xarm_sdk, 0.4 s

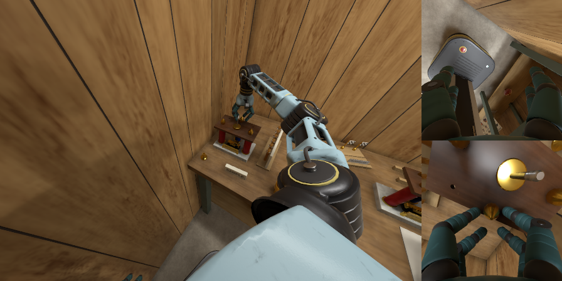R 462 -589 935, 0 1 -100, 72 69 0, 32, tips 18 -24 131, 19 24 131, -19 17 129, -19 -16 129. L 240 171 709, 11 -37 -92, 67 -65 34, 112, tips 19 66 131, 19 -66 131, -19 -66 131, -19 66 131. Base. Head -42 45. Camera 112 -56 1375, 53 -47 -71, -67 -74 0
right.set_servo_cartesian([461.6, -588.7, 935.4, 179.9, -0.3, 133.8])
right.set_gripper_position(245)
right.move_thumb(18.1, -24.4, 130.5)
right.move_index(18.6, 24.0, 130.9)
right.move_middle(-18.6, 16.7, 129.4)
right.move_ring(-18.6, -15.6, 129.2)
left.set_servo_cartesian([239.5, 170.7, 709.3, 159.5, 10.4, 42.0])
left.set_gripper_position(850)
left.move_thumb(18.6, 66.1, 131.1)
left.move_index(18.6, -66.1, 131.0)
left.move_middle(-18.6, -66.1, 131.0)
left.move_ring(-18.6, 66.1, 131.0)
base.move(0.0, 0.0, 0.0)
head.move(-41.9, 44.9)

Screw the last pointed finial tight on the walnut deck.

right.set_servo_cartesian([467.2, -580.1, 935.1, 180.0, 0.1, 165.7])
right.set_gripper_position(230)
right.move_thumb(18.1, -23.2, 130.5)
right.move_index(18.6, 23.1, 130.9)
right.move_middle(-18.6, 22.7, 130.4)
right.move_ring(-18.6, -22.5, 130.1)
left.set_servo_cartesian([239.4, 170.5, 709.5, 159.5, 10.3, 42.0])
base.move(-0.1, 0.0, 0.0)
